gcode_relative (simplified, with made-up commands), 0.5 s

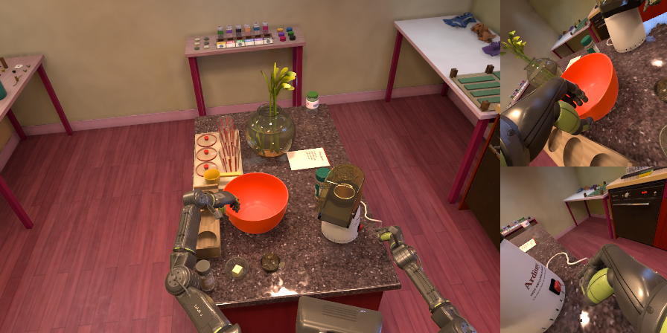R 739 -140 987, 49 68 -54, 81 -59 -1, 0, tips 21 44 80, 17 48 125, 6 44 75, -10 40 66, -23 39 60. L 626 435 1099, 15 -9 -99, -83 53 -17, 32, tips 15 -24 124, 21 -70 126, 4 -70 125, -12 -71 122, -28 -73 109. Base. Camera -341 28 2267, 71 23 -66, 24 -97 -7

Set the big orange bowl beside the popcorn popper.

T2 G91 G1 X6.2 Y-3.3 Z-28.1 A0.0 B0.0 C0.0 S32.0
